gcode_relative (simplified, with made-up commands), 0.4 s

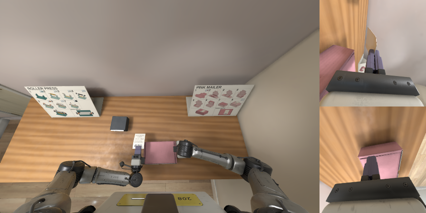R 210 -131 137, 0 0 -100, -100 -2 0, 0. L 216 143 139, 98 -1 -18, 18 0 98, 0. Base. Head 0 69. Camera 216 0 908, 36 0 -93, 0 -100 0

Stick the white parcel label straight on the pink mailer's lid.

T1 G91 G1 X0.0 Y0.0 Z0.0 A0.0 B0.0 C0.0 S0.3
T2 G91 G1 X-44.9 Y-98.2 Z-0.7 A-0.4 B0.0 C0.9 S0.0
